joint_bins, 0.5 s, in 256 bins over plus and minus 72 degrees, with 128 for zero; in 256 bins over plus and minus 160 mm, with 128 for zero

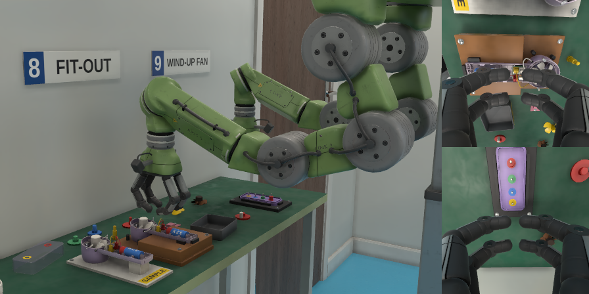R joints 5 -17 89 39 121 146 26, 500 -233 902, 0 0 -100, 0 100 0, 9, tips 18 -12 130, 18 13 130, -18 12 130, -18 -12 131. L joints 1 -26 85 55 123 146 -59, 475 197 886, 4 -2 -100, 100 -1 4, 13, tips 18 15 131, 18 -14 131, -18 -16 130, -18 16 131. Torso joints 664. Base. Camera -231 1123 1255, 50 -84 -19, -86 -51 2

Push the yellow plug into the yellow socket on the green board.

128 128 128 128 128 128 128 19 128 128 128 128 128 128 128 128 128 128 128 128 122 131 138 117 118 138 125 28 128 128 128 128 128 128 128 128 128 128 128 128 128 128 128 128
